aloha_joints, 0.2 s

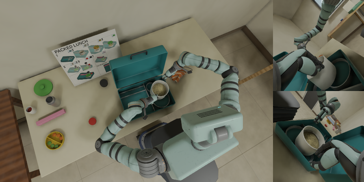R joints 67 65 -48 107 128 -79 -18, 483 -150 888, 0 0 -100, 0 100 0, 24, tips 13 21 105, 17 58 106, 3 58 105. L joints 45 48 -37 133 88 -56 8, 377 5 898, 5 -45 -89, -16 88 -45, 0, tips 11 -40 101, 18 -37 104, 3 -39 103. Torso joints 172. Base. Camera 227 273 1823, 27 -18 -95, -44 -89 5
[0.790, 0.845, -0.646, 2.316, 1.534, -0.985, 0.148, 0.00, 0.011, -0.040, 0.101, 0.018, -0.037, 0.104, 0.003, -0.039, 0.103, 1.170, 1.138, -0.836, 1.859, 2.229, -1.381, -0.321, 0.30, 0.013, 0.021, 0.105, 0.017, 0.058, 0.106, 0.003, 0.058, 0.105, 0.172, 0.000, 0.000, 0.000]

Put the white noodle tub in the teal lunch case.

[0.814, 0.840, -0.647, 2.294, 1.552, -0.988, 0.146, 0.01, 0.015, -0.055, 0.094, 0.016, -0.026, 0.098, 0.004, -0.036, 0.101, 1.170, 1.138, -0.836, 1.858, 2.229, -1.381, -0.322, 0.30, 0.013, 0.021, 0.105, 0.017, 0.057, 0.106, 0.003, 0.058, 0.105, 0.172, 0.000, 0.000, 0.000]
